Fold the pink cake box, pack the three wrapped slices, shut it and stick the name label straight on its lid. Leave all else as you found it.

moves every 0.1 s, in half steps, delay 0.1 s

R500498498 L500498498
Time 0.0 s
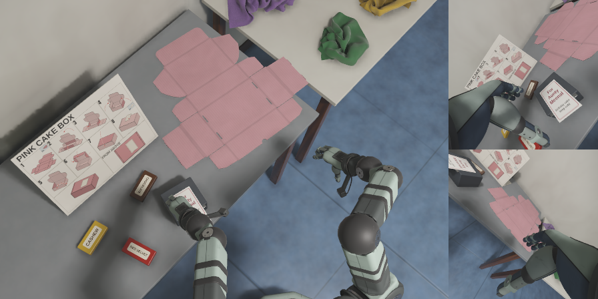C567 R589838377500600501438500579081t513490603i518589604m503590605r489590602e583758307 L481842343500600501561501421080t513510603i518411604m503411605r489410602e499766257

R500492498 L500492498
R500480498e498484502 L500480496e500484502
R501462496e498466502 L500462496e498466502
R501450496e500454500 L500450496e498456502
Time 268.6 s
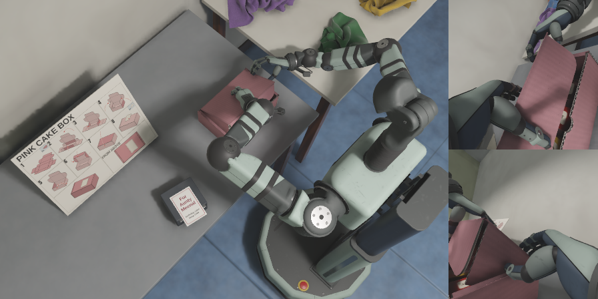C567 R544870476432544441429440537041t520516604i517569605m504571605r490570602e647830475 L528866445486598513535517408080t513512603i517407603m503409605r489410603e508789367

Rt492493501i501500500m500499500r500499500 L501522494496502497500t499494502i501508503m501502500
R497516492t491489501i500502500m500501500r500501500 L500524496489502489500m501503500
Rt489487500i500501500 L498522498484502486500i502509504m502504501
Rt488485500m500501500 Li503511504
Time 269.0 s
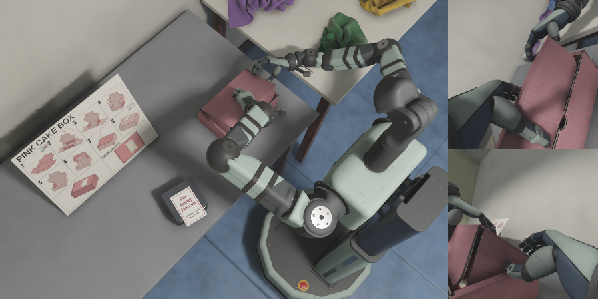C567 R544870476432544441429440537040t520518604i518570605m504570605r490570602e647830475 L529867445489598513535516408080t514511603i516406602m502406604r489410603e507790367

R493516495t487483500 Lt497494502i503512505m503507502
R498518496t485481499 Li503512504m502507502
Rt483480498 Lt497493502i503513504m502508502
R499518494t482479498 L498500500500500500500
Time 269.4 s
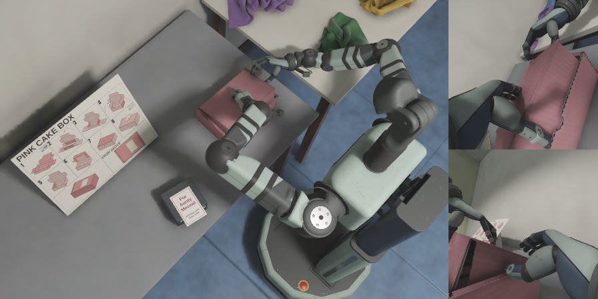C567 R543870475432544441429440537042t520516604i518570605m504571605r490571602e646830475 L528868445491599512536514408080t514512603i517408603m503407604r489410603e507790367

Rt480478497 Li503513504m502508502
Rt479478497 L500504500t496492502m501507501
Rt478477496 Lt496491502
Rt478476495 Lm501504501
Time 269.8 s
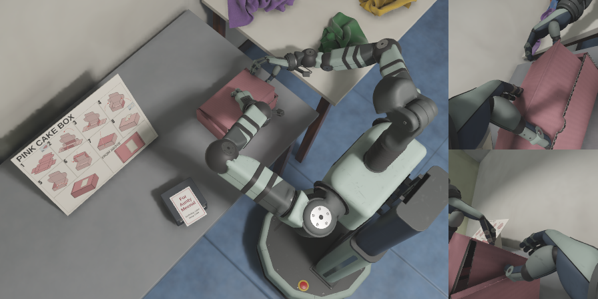C567 R543869475432544441429440537044t518514605i518570605m504571605r490571602e647830475 L528867445490598514536517408080t513513603i518412605m504412606r489410603e507790367

Rt477475494 Lt496490503
R501524496t476475493 L503512496487504496500i501508502m500502500
R501522496t476475492 L505522491479506491500i501507502m500502500
R501522496t476477492 L505526491477506491500m500502500
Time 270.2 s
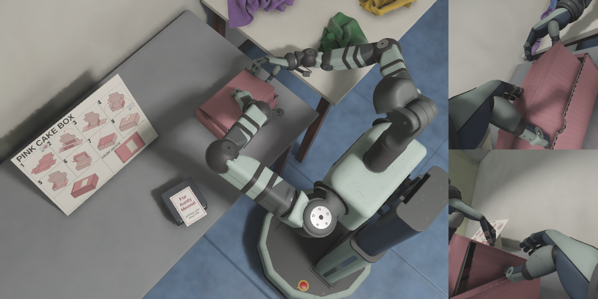C567 R543869475432543441429440537046t516512605i518570605m504571605r490571602e647829476 L528867445491599512536514408080t513511603i518412605m504411605r489410603e508790367

R502522498t477480492
R502522498t479483493 Li502508502
R502522500t480485493 Lt496491502m501504502
R502520502t484487494
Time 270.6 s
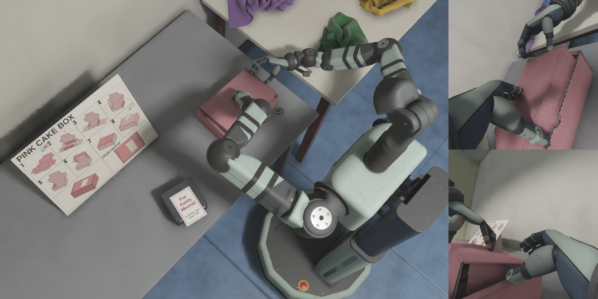C567 R543868475432543440429440537047t512511604i518570605m504571605r490571602e647829476 L529869444493600507535509407080t513511603i518412604m503410604r489410603e508790368

R502518502t484489495 Lt496491502m501505502
Rt489487496 Li502507502m501505502
Rt487488497
Rt491487497 Li501505502
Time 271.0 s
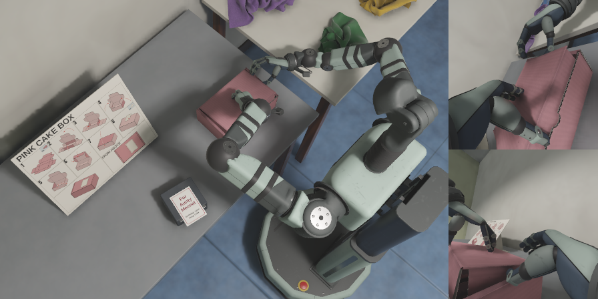C567 R543868475432544441429440537046t513511603i518570605m504571605r490571602e647829476 L529869444494600507535508407080t513510603i518414605m503410605r489410603e508790368

Rt492487498 Li501504501
Rt490487498
R502510500t491487498 Li501504501
R504506500t491487498
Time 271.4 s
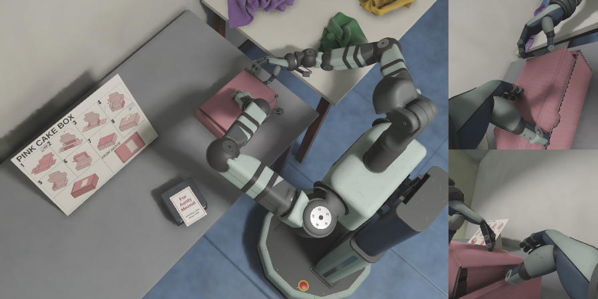C567 R543869475432544441429440537046t514511602i518570605m504571605r490571602e647829476 L529869444494600506535508407080t513510603i518413605m503410605r489410603e508790368

R506502503t495487498 Li500503501
R509502505t494488498
R513502510t498489499 Lm501505501
R518500514t495492499 Li500502501
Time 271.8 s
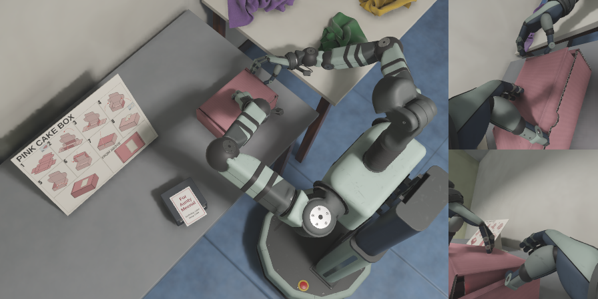C567 R544868476433544441429441537053t512505601i518570605m504571605r490571602e648828476 L529870444494600505535507407080t512509604i518413605m503410605r489410603e508790368

R523492519t498500501
R527486523t502508503 L501502496t498493501i500501500
R530480529t504509503 L505490491m501506501
R530472529t504507502 L510474487i499500500
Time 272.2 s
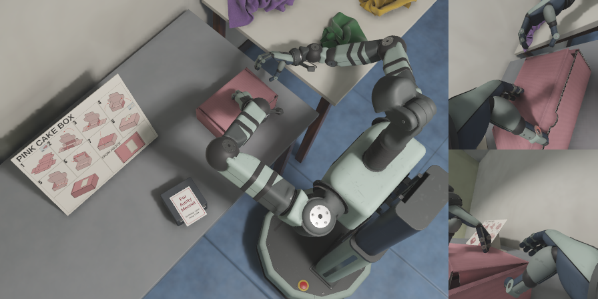C567 R549867481433544441429441537054t510503603i518570605m504571605r490571602e652826476 L529870444494600505535507406080t512508604i518413605m503410605r489410603e508789368

R530460527t502503501 L518460480500502502500t499496501
R527454519 L523454471504500503500t501503500i500495499m500497500
R515466510 L526454463507500507500t502507499m499495499
R504484501 L525456461509500509500t502507498
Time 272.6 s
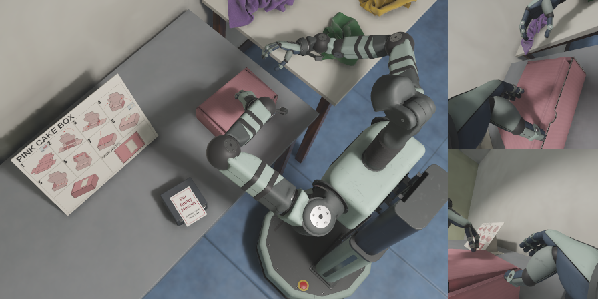C567 R555859487432544441429441537050t512508604i518570605m504571605r490571602e657821476 L533862440492600506534508406078t511505605i518413605m504414606r489410603e509782365

L517472474i500498499e505484495
L507490489502500502500
hold
hold
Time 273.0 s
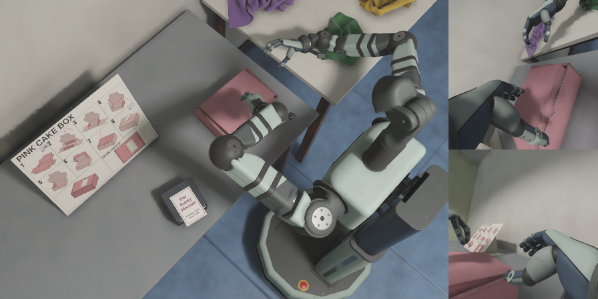C567 R555858487433544441428441537050t512508604i518570605m504571605r490571602e657821476 L536857436489599510534513407080t512510603i518414605m503410605r489410603e510780364

hold
hold
L501498496
R501500494 L501498494
L501498494
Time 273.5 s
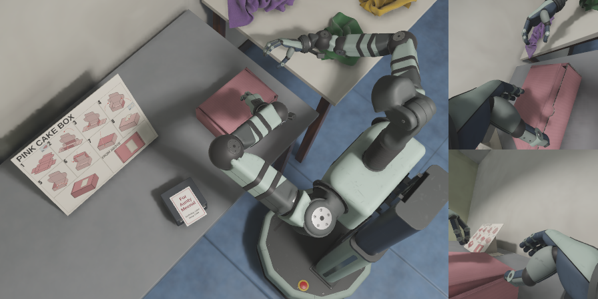C567 R555858487433544441429441537050t512508604i518570605m504571605r490571602e657821476 L536857436489599509534513407080t512510603i518415605m503410605r489410603e510779364

R500498496
hold
hold
hold
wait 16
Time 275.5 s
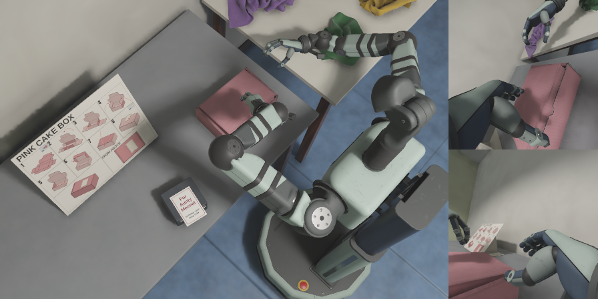C567 R555858487433544441429441537050t512508604i518570605m504571605r490571602e657821476 L536857435489599509534513407080t512510603i518413605m503410605r489410603e510779364

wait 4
L503522492502502502500
L504544485504504501500
L504554483504506501500
L502552484504504501500
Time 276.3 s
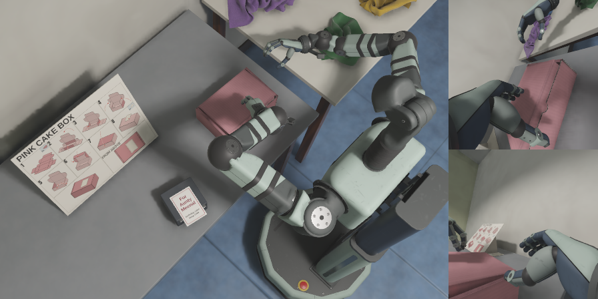C567 R555858487433544441429441537050t512508604i518570605m504571605r490571602e657821476 L536864434488599512531515406080t512510603i518413605m503410605r489410603e509784365

L504540487
L503524494
L503514496
L501510496i500498499
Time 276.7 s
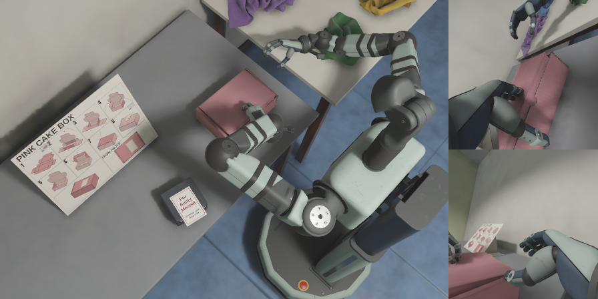C567 R555858487433544441429441537050t512508604i518570605m504571605r490571602e657821476 L537870432488598513530516406080t512510603i517412605m503410605r489410603e508789366

L501510496
L500510498i501497499
L502508498
L501506496
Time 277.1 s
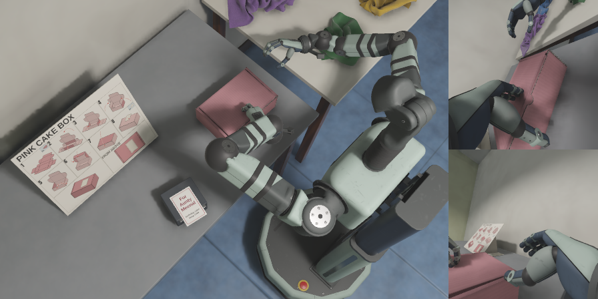C567 R555858487433544441429441537050t512508604i518570605m504571605r490571602e657821476 L537872432488598513530516406080t512510603i518411604m503410605r489410603e508790367

L500504496i500498499
Li499500500m501501500
Li500501500
hold
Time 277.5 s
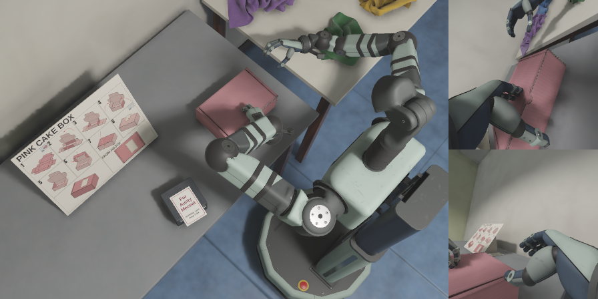C567 R555858487433544441429441537050t512508604i518570605m504571605r490571602e657821476 L537873432488598513530516406080t512510603i518411604m503410605r489410603e508790367

L502500498
L502504498
L502508498m500502501
L502508498
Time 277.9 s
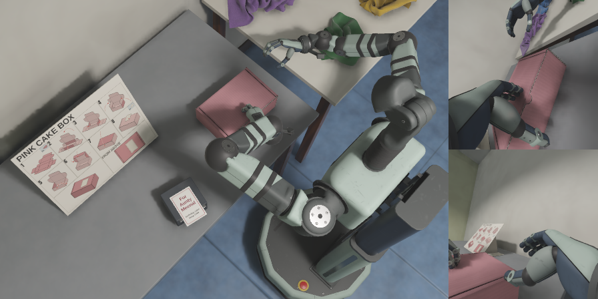C567 R555858487433544441429441537050t512508604i518570605m504571605r490571602e657821476 L537874432488598513531516406080t512510603i518411604m503410605r489410603e508791367

L500506498
L500506498
L500508496
hold
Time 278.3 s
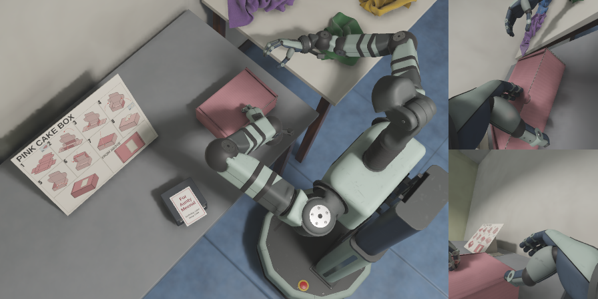C567 R555858486433544441429441537050t512508604i518570605m504571605r490571602e657821476 L537874432487598514530517406080t512510603i518411604m503410605r489410603e507792367

Lm501502501
hold
Lm501503501
L500500498500500500500
L500498498
L500496498496500499500m501503501
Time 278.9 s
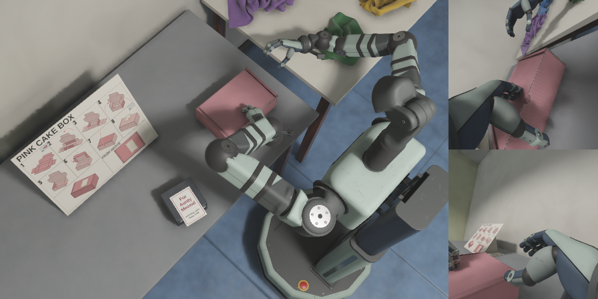C567 R555858487433544441429441537050t512508604i518570605m504571605r490571602e657821476 L537874432487598515530518406080t512510603i518411604m503411605r489410603e507792367

L501484496
L501468496
L500448496m500499500
L500436496
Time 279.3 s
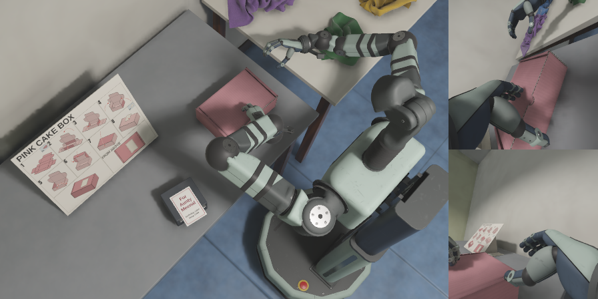C567 R555858487433544441429441537050t512508604i518570605m504571605r490571602e657821476 L537868432488598513530516406080t512510603i518411604m504413606r489410603e508786366

L500434498m499498499
L502442498
L500462498
L500482498
